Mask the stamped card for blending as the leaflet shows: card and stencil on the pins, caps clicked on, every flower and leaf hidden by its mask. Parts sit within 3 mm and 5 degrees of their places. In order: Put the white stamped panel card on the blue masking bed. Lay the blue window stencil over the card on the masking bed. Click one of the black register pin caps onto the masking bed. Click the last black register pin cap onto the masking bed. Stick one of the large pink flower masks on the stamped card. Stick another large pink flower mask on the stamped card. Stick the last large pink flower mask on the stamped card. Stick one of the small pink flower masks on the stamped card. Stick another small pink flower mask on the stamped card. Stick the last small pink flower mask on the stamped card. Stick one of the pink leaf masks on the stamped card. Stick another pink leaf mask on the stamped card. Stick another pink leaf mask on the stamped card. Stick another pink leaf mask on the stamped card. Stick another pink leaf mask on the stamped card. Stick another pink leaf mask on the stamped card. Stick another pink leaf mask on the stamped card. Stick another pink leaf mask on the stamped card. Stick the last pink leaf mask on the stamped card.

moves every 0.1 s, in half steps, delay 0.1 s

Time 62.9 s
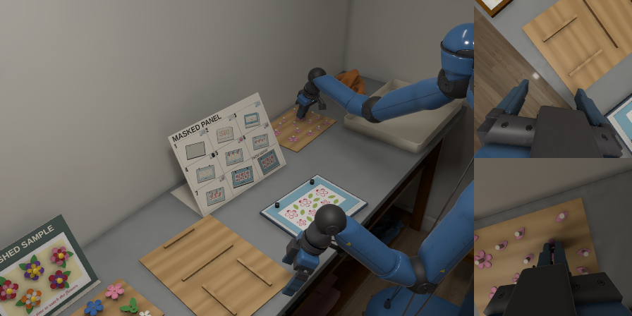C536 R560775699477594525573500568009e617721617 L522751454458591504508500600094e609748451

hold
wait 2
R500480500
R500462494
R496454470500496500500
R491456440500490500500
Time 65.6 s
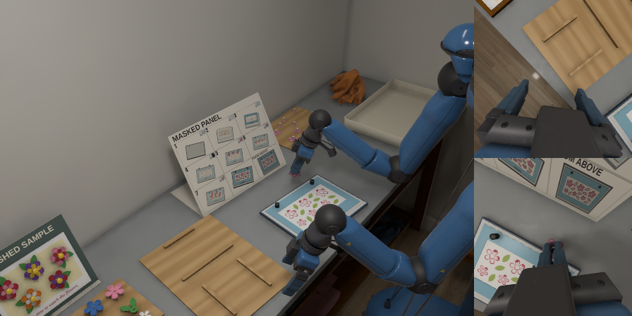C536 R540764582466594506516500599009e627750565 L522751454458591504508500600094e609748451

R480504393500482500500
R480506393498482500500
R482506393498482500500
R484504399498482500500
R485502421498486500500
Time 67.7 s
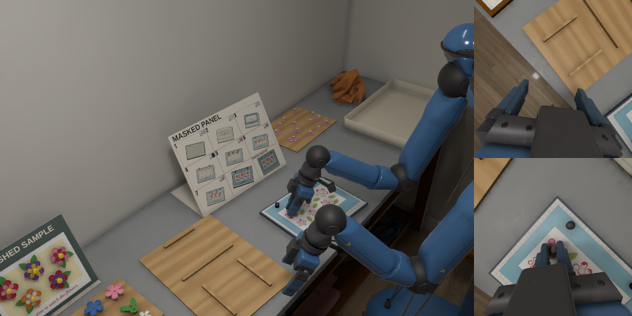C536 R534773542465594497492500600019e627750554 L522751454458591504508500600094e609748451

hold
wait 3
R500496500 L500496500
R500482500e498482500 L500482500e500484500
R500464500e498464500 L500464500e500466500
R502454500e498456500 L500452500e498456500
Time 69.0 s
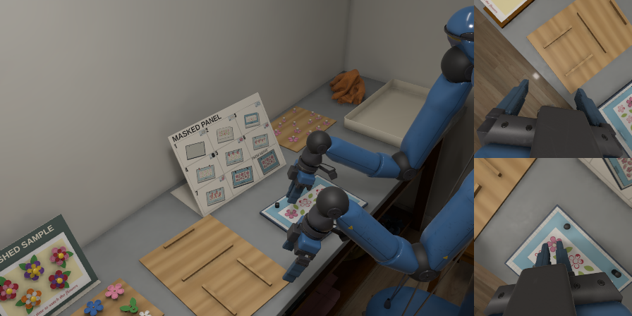C536 R534759542465594497492500600016e626737554 L522736454458591504508500600094e608735451

hold
hold
hold
hold
R505500522500504498506 L500498500
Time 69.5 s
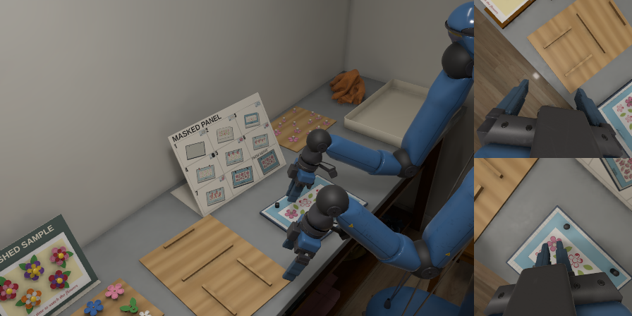C536 R534758542466594497492500600016e627735554 L522736454458591504508500600094e609734451

R509502546500508498500
R514506573500514498500
R517506595500518498500
R518506603500518498500
R520508605500518498500
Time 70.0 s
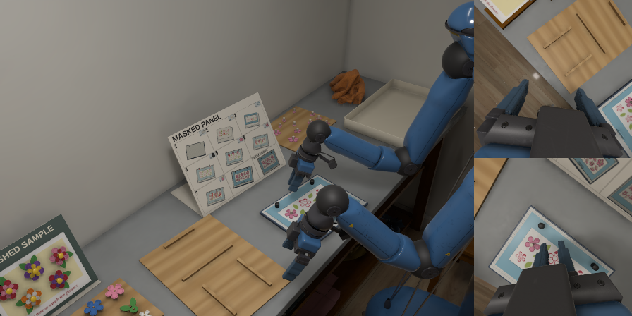C536 R537759560467594501503500600022e629736558 L522736454458591504509500600094e609733451

R520506605500520498500
R520504605500522496500
R520504605502522496500
R520504605502524498500
R520504605500526498500
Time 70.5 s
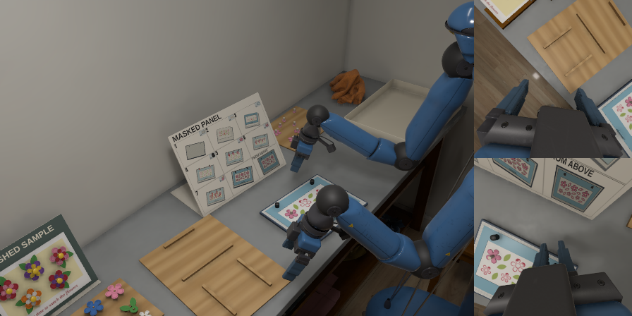C536 R542761590471595507523500597022e630736564 L522736454458591504508500600094e609733451

R520502605500528498500
R520504605500530496500
R518506605500532496500
R514508605500532498500
R512510605500532498500
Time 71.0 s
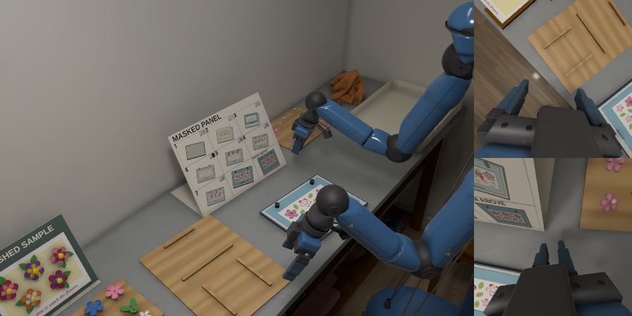C536 R547763619476596513549501587022e627734573 L522736454458591504508500600094e609733451

R508512606500530498500
R504512606500526500500
R502512602500522500500
R500510596502520500500
R500508576502514500500
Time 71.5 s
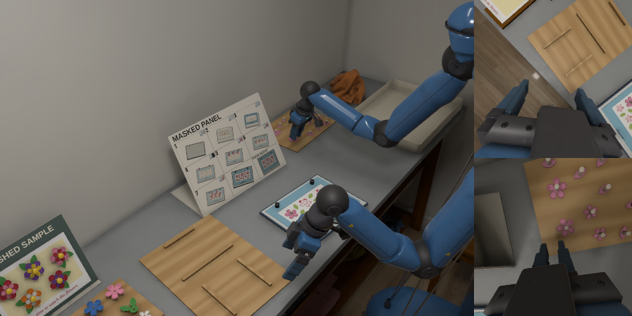C536 R548766645480597517568501573022e620727586 L522736454458591504508500600094e609733451

R499504552500508500500
R499500526
R500498506502502500500
hold
hold
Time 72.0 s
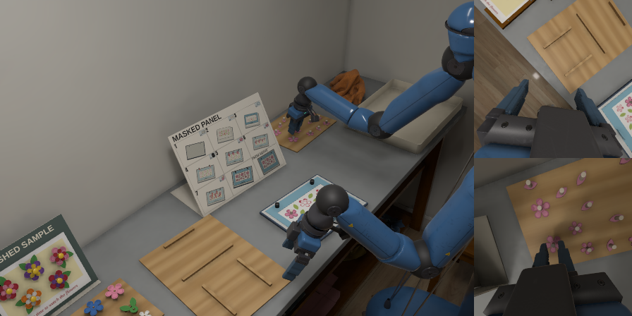C536 R548768658482597519574501568022e616723593 L522736454458591504508500600094e609733451

hold
R498516500
R496532500
R498534498
R500528500
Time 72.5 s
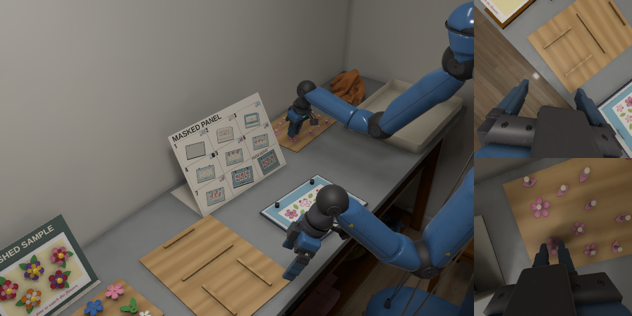C536 R547772658482597519574500568022e616723593 L522736454458591504508500600094e609733451

R500516500
hold
hold
R502500500500498500478
hold
hold
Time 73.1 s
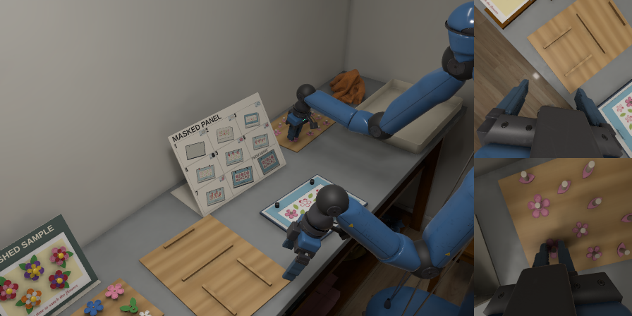C536 R547775658482597519573500568022e617723593 L522736454458591504508500600094e609733451

hold
hold
hold
hold
hold
R500480500
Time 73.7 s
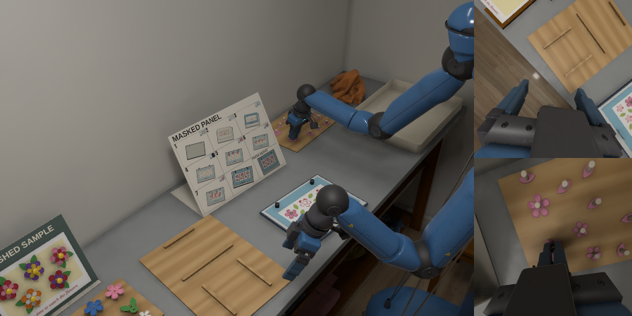C536 R547775658482597519573500568009e617723593 L522736454458591504508500600094e609733451

R500462494
R504454472500492500500
R509454447500484498500
R512468423500476500500
R515484405498472500500
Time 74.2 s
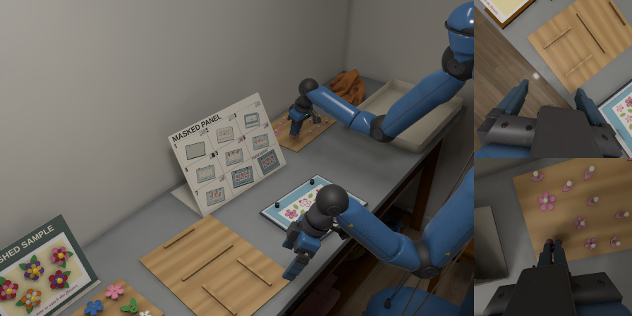C536 R548766652481596518569500572009e618725590 L522736454458591504508500600094e609733451

R516494397498470500500
R516496399500468500500
R516498397500468498500
R516498397498468498500
R516500397498468500500
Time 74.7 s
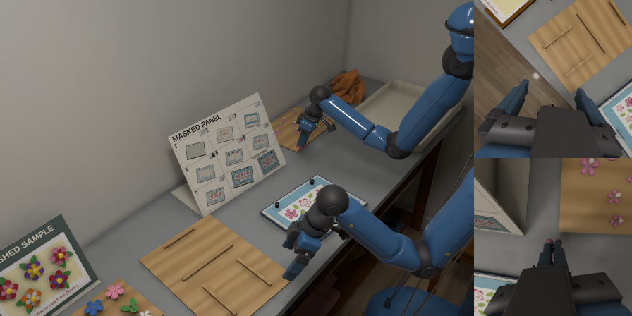C536 R553763625477596513546499589009e629734575 L522736454458591504508500600094e609733451

R516502397498468500500
R516504397500468500500
R518504397500468500500
R518506399498470500500
R516508399498470500500
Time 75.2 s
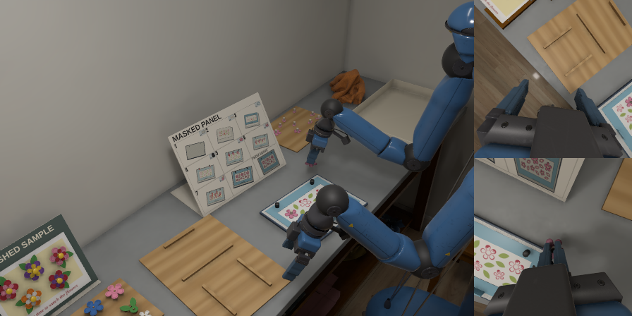C536 R558764597474596505517499598009e641738564 L522736454458591504508500600094e609733451

R516508399498470500500
R515508405498470500500
R512508427498476500500
R509506451498484500500
R505504476
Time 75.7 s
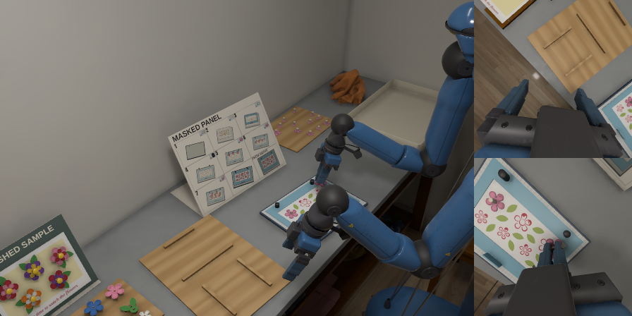C536 R563766572474597498491500600009e651739559 L522736454458591504508500600094e609733451

R502502492500498500500
hold
hold
hold
R500512502
R500526502
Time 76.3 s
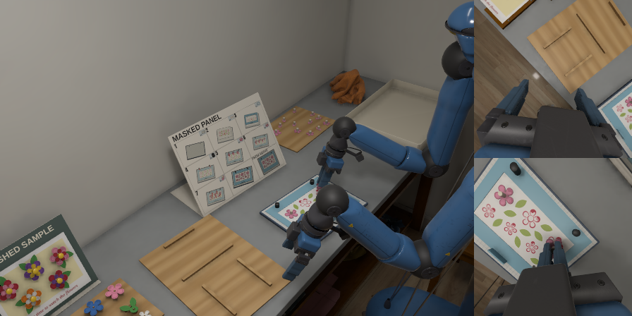C536 R563766568474596497487500599009e652739558 L522736454458591504508500600094e609733451

R500528500
R500524500
R500518500
R500510500500500500510
R500504500500500500507
